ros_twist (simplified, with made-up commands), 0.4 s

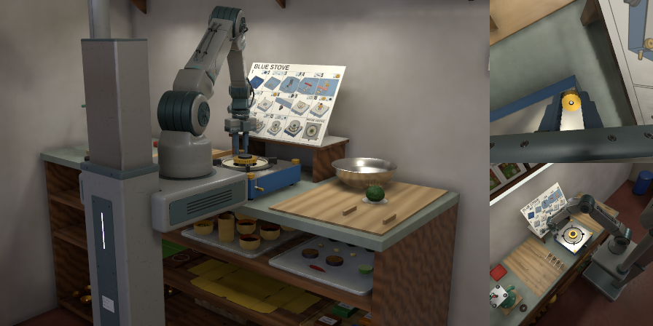R 570 254 88, -1 0 -100, 95 -32 0, 25. Base. Camera -896 -1044 508, 73 64 -23, 66 -75 0

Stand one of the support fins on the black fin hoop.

twist: {linear: {x: 0.002, y: 0.001, z: 0.000}, angular: {x: 0.00, y: 0.00, z: -0.87}}
gripper: {position: 0.001}
cmd_vel: {linear: {x: 0.000, y: 0.000}, angular: {z: 0.000}}
